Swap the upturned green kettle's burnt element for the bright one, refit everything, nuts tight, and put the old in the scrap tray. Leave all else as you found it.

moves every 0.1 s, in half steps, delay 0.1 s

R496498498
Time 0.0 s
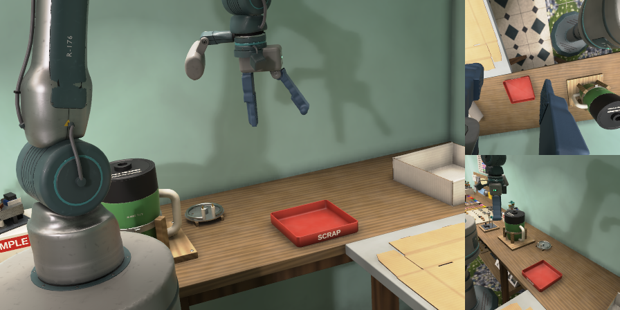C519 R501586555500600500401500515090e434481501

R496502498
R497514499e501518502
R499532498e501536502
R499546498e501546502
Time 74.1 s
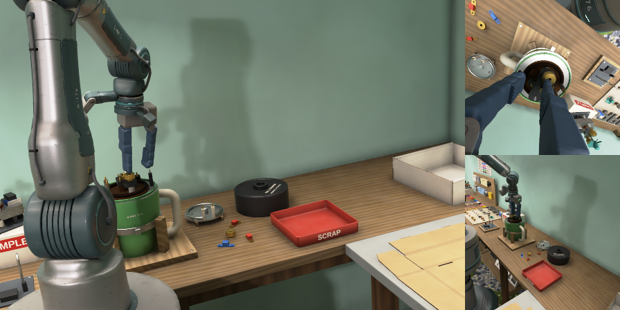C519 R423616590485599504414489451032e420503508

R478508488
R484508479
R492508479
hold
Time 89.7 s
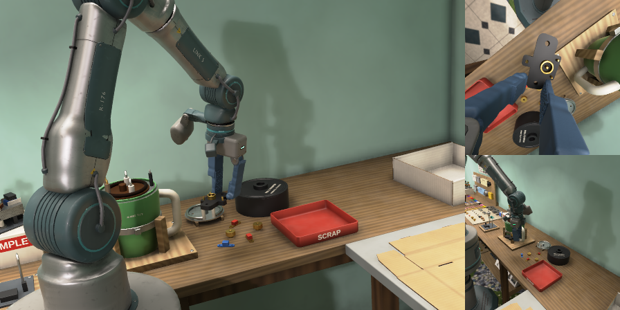C519 R477639586488599507419486557028e442510522

R546614487501538497500
R528606492501530497500
R513584494501520497500
R504560495501512497500
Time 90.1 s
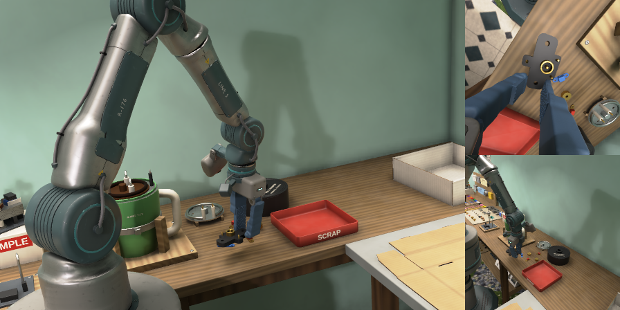C519 R486661584491599510437486576028e455519533

R499538498
R497526499
R497516499
R499510498
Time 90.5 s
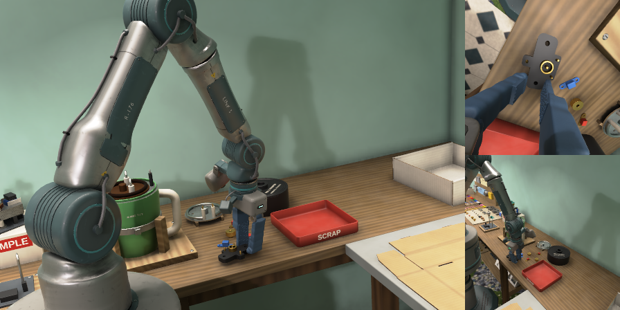C519 R486670583492599511439487578028e460525538

R499506498
R497504499
R497502499
hold
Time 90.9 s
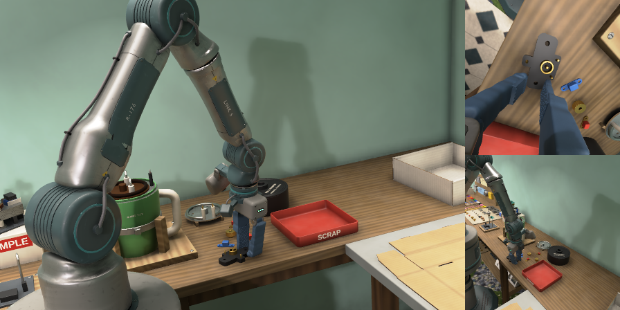C519 R486671584492599511439487578028e461526539

hold
R498500497500500500511
R497500499
hold
R497498499499500498500
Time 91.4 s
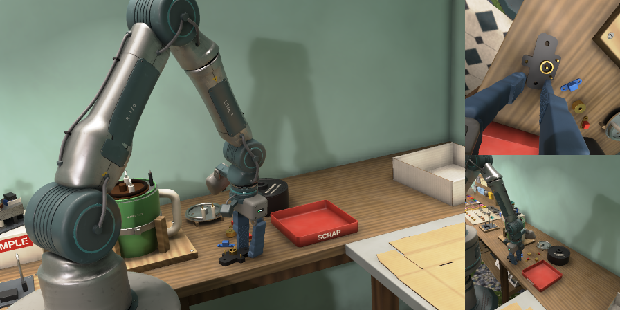C519 R486671584492599511439486578034e461526539

hold
hold
R498496497
R496488498
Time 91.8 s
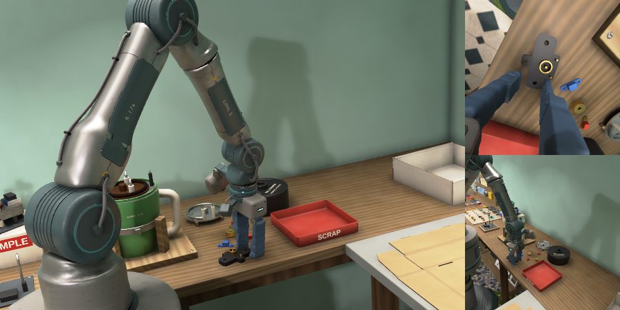C519 R486671584492599510439487578039e460526539

R497476499
R497466499
R497458499500500500483
R497446499
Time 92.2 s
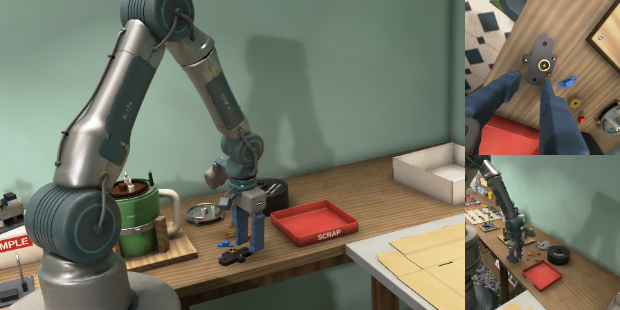C519 R486666584492599510439487578039e459524537

R490426499499502498500
R480402498497504499500
R463386502496506498500
R447382503494508499500
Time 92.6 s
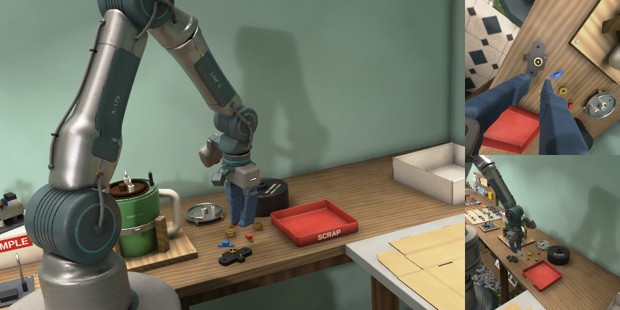C519 R483650584493599510441488580022e451516529

R431386503493510497500
R418394505493510497500
R403406504493510497500
R393418506493510497500
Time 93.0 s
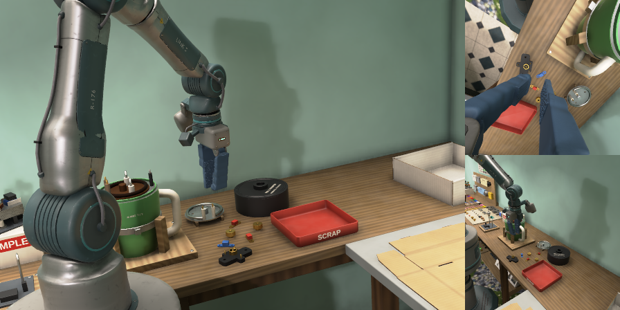C519 R469627585496600506446493584022e435507516

R384430507494508499500
R377442507494508499500
R372460507494508499500
R372478507496508498500
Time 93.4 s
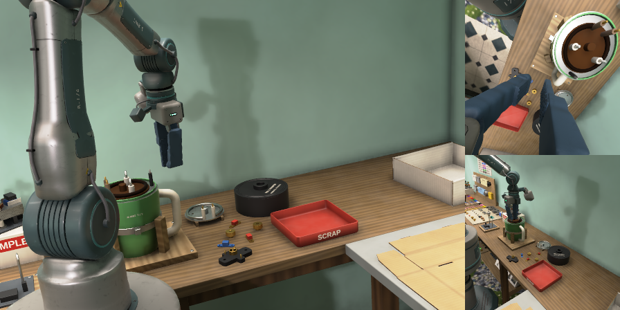C519 R444613586500600502452498588022e423503506

R391498507
R419520503498504501500
R453532501
R481528500
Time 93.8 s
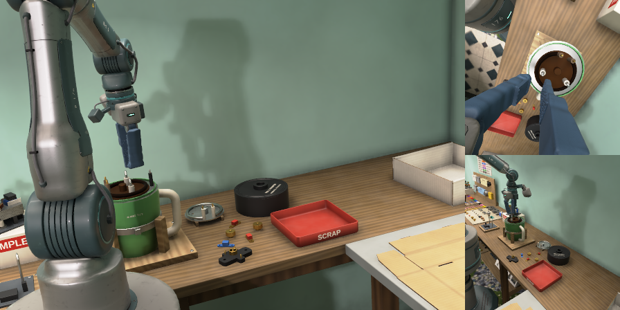C519 R424614588501600500455501589022e419502505

R496516498
hold
hold
hold
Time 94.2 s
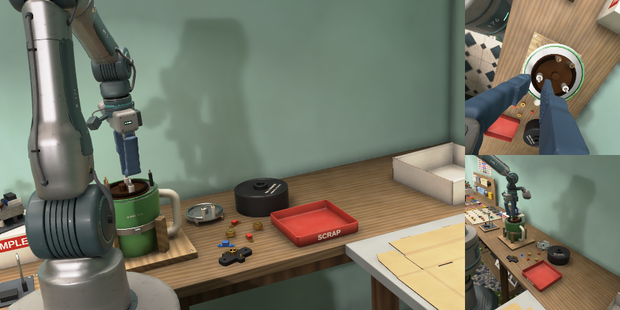C519 R423617588500600500455500589022e418503507

R500512500
R500526500
R499534498
R499532498501498502500
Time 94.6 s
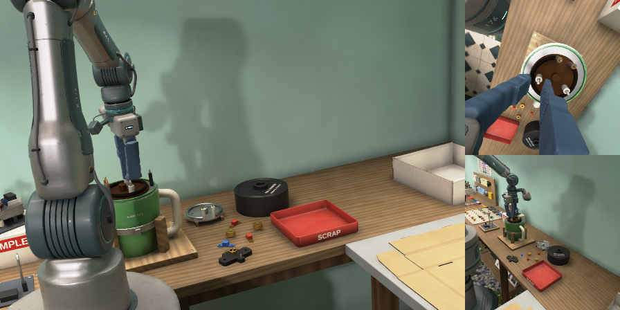C519 R423621588500600500455500589022e419503509

R500528496
R500524496500500500500
R501518497
R502512496
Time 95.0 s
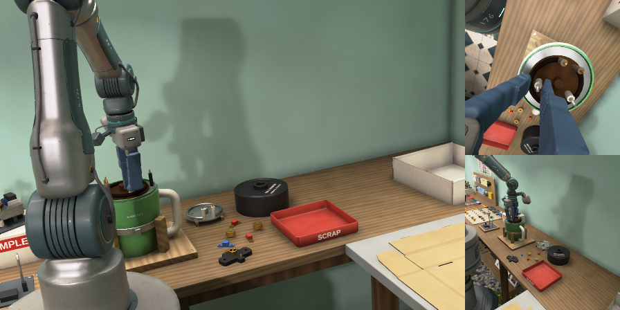C519 R423627588500600500455500589022e419504513

R502506496
hold
hold
R499496498500500500487
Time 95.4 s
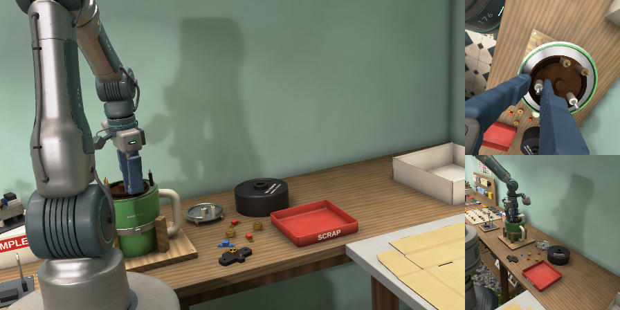C519 R423629588500600500455500589022e419504514

hold
R501498497
hold
hold
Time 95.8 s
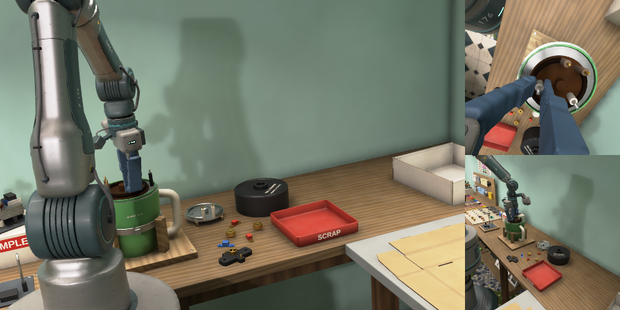C519 R423629587500600500455500589013e419504514

R499498498500500500496
hold
R499498498500500500504
hold
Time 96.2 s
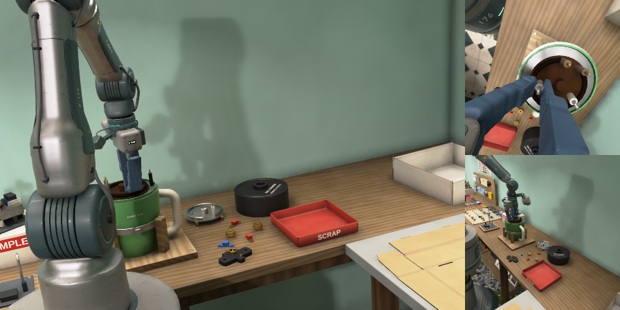C519 R423629587500600500455500589012e419504514

R499496498
R499482498
R499464498
R499446498
R504436500
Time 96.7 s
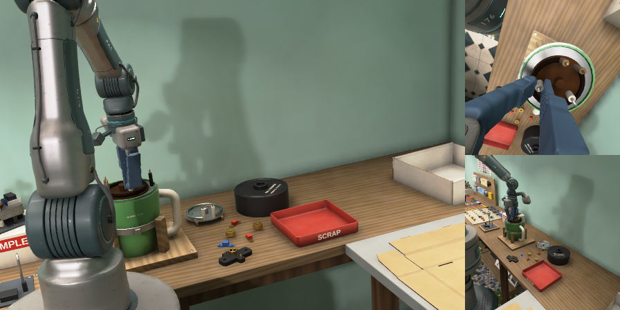C519 R423625587500600500455500589012e419504512

R520442502
R544456506500502500500
R578476512500504500500
R607492520500506500500
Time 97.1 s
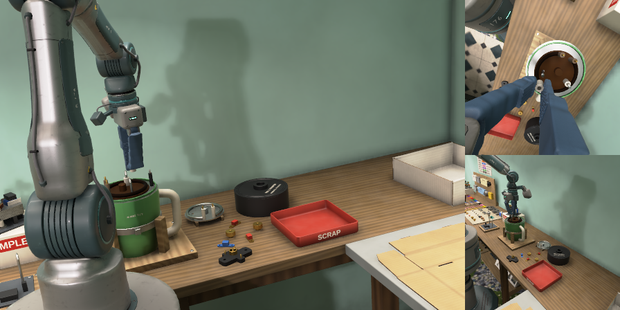C519 R427614588500600500455500589012e419503506

R624510521500508500500
R629524521499508498500
R629538521501508497500
R626546520501508497500
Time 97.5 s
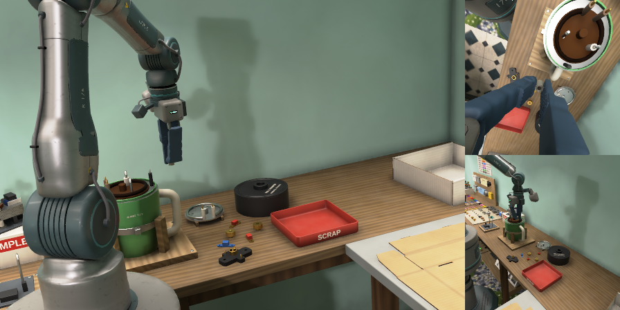C519 R452616593498600500460500592012e426505514

R620558519501510497500
R613566518501510497500
R605580517501510497500
R598590516501510497500
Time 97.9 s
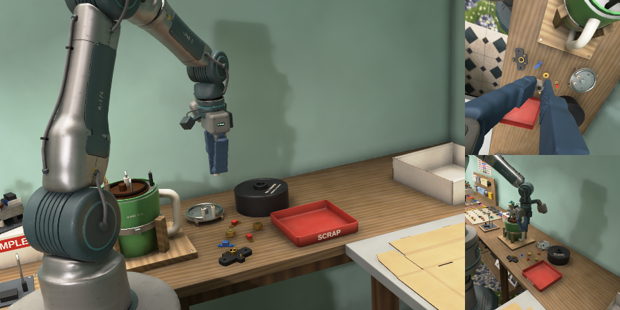C519 R477627597498600500466500594012e440512527

R584602513501508497500
R569610511502508496500
R548610508502506496500
R529602505501504497500
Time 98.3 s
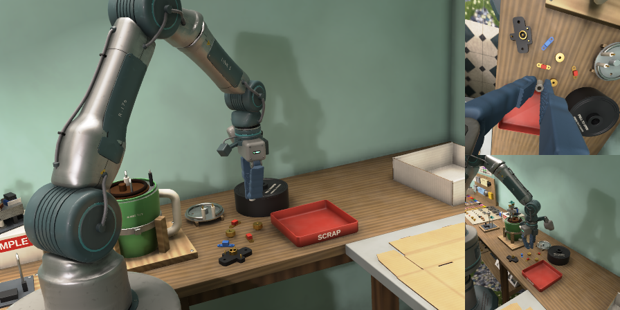C519 R496648601498600500472500596012e454523540

R513582501501504497500
R504560500
R499536498
R496524498
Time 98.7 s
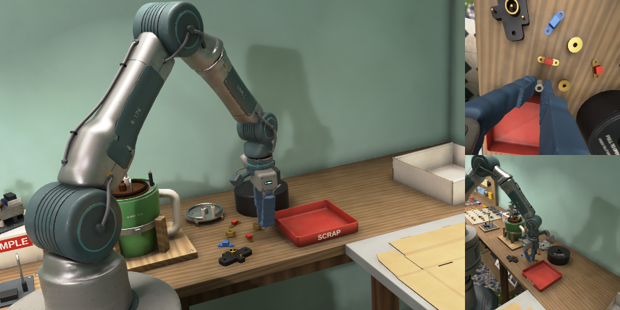C519 R500666602500600500475500597012e462533548

R497516499
R497512499
R499506498
R499504498
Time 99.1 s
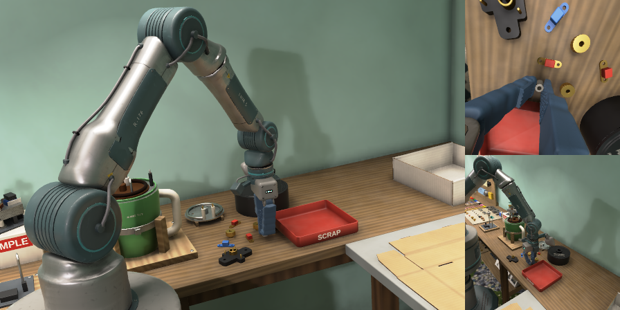C519 R500671602500600500475500597012e463536550

hold
R497498499
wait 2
R497498499500500500510
hold
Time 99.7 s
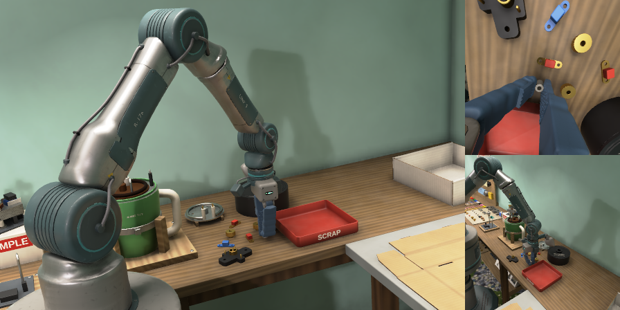C519 R500671602500600500475500597012e463536550

hold
hold
R497494499
R498486501
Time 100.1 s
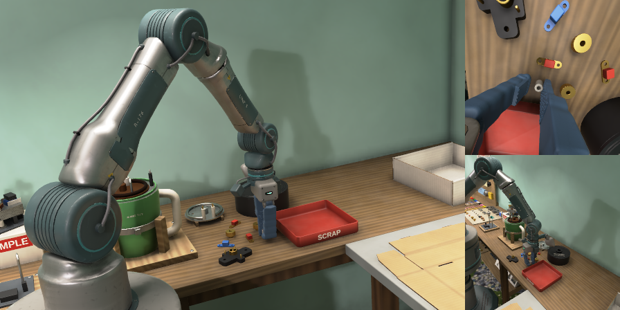C519 R500672602500600500475500597022e463536550

R498476501
R497470499
R496460498500494500500
R494446499500482500500
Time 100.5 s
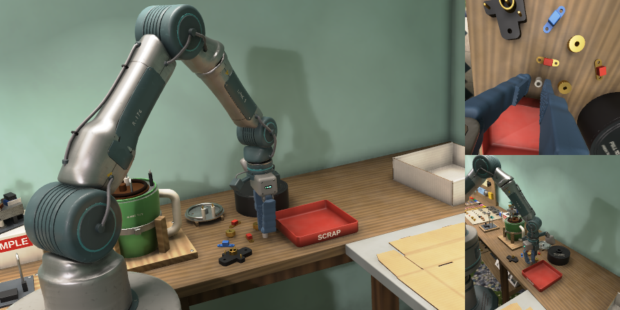C519 R500667602500600500475500597022e462534549

R487422499500464500500
R472398496500440500500
R456386497500420500500
R439388496500406500500
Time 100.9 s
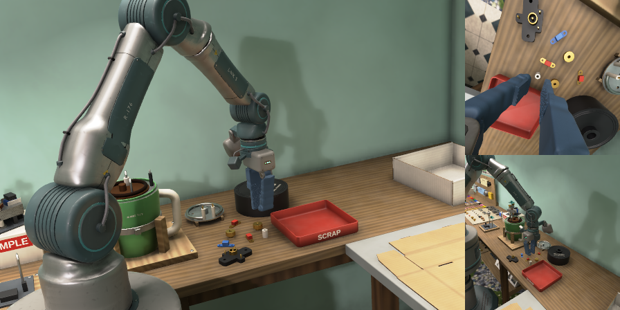C519 R496650602500600500445500583022e456526542

R430402497499398503500
R424416496499396503500
R420430496498396501500
R416438494498396501500
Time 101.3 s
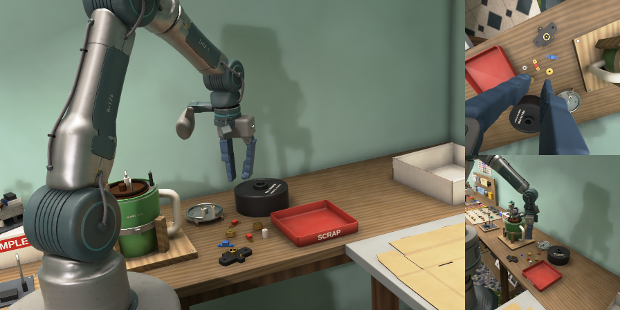C519 R482630601500600501403500525022e444515532

R412444496498396501500
R411450494499396503500
R407456495499396503500
R404460494499396503500
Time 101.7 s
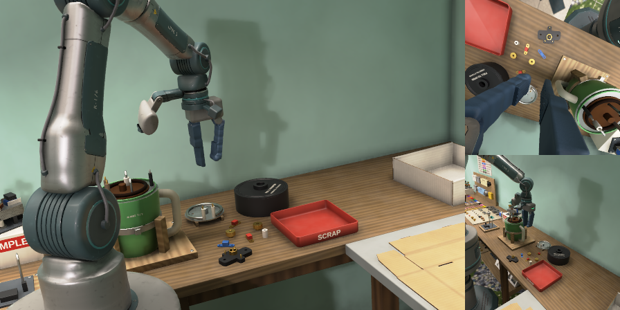C519 R464619600500600500413501451022e433509524

R397466494498396501500
R390470494498396501500
R381478495499400503500
R374486495499406503500
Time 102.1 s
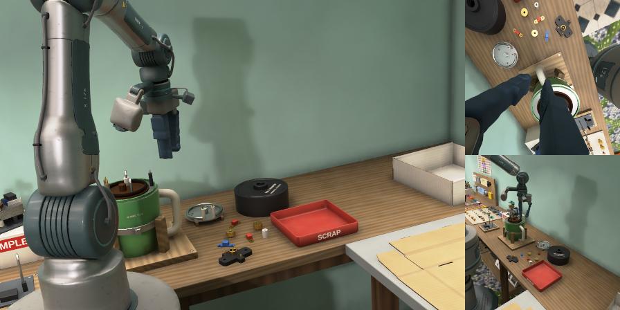C519 R442613600501600500471500404022e425506517

R384502493499424503500
R414520495501448502500
R450530496501472502500
R480528498
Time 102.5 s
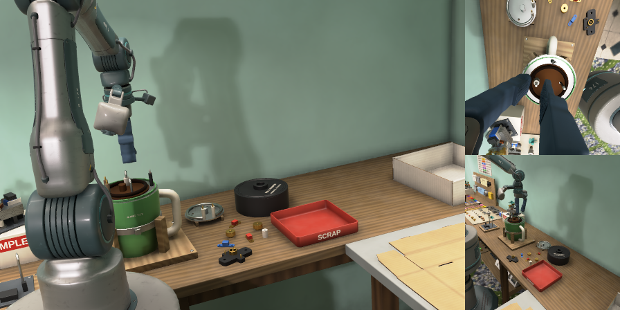C519 R420615599501600500520500402022e419505515

R494516499499498503500
hold
R501498497500500500500
hold
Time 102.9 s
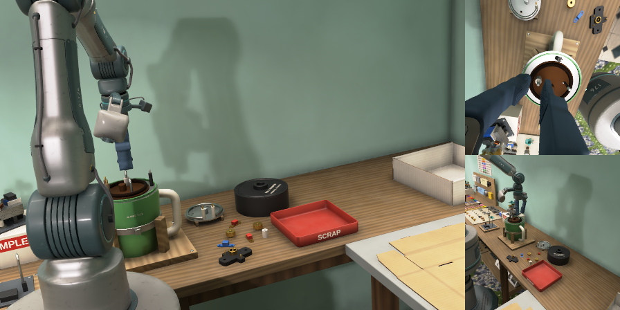C519 R419618599500600500522500403022e418505517

hold
R502510499
R502524499
R501530497
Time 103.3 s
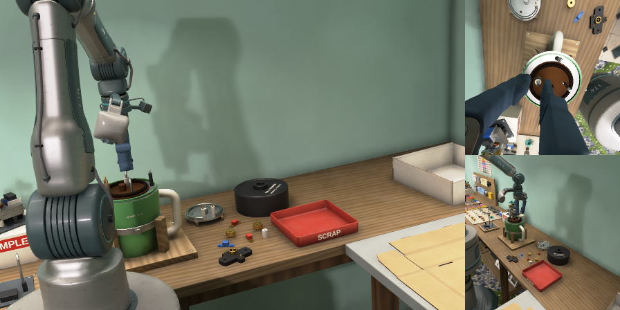C519 R419619599500600500522500403022e418505517

R501530497
R501526497
R501522497
R500516500
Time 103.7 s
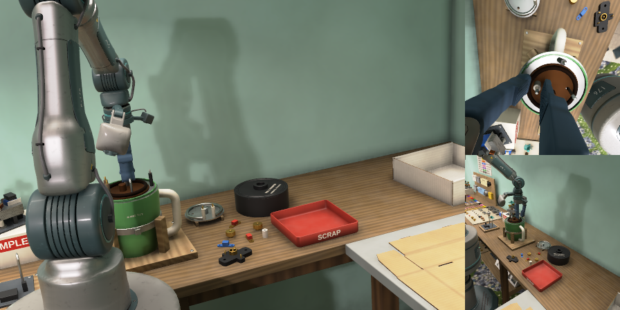C519 R419626599500600500522500403022e418506521

R498512501
hold
R500500500
R502498499500500500487
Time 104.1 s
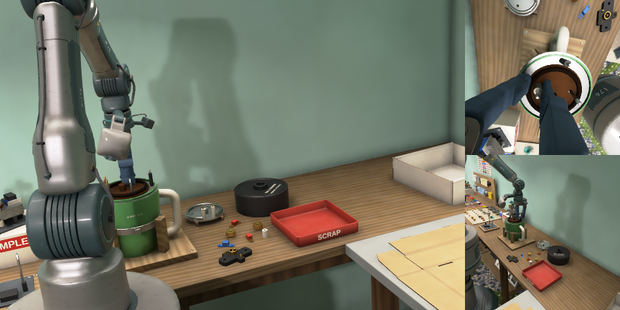C519 R419628599500600500522500403022e418507523

hold
hold
hold
R499496498500500500495
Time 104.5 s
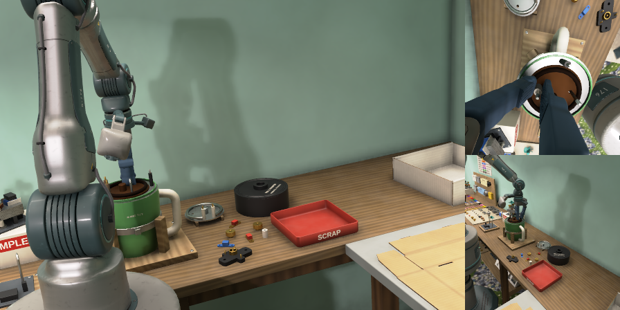C519 R419628599500600500522500403013e418507523

hold
hold
hold
R499482498
R499464498
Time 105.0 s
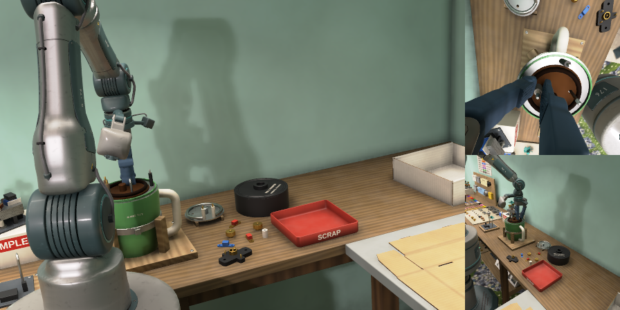C519 R419628599500600499522499403012e418507523

R499446498
R502436499
R513432501
R529440505500498500500
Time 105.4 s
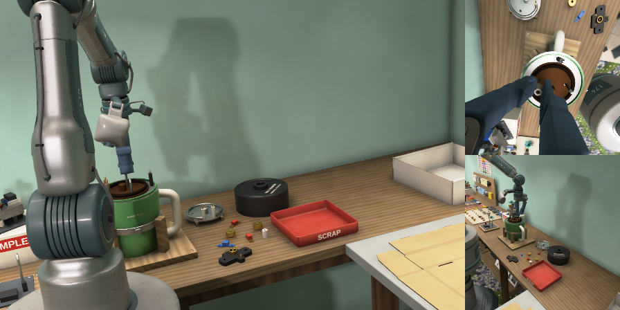C519 R419619599500600500522500403012e418505518

R562462513500494500500
R594486519500492500500
R614518523500488500500
R619544524502486499500
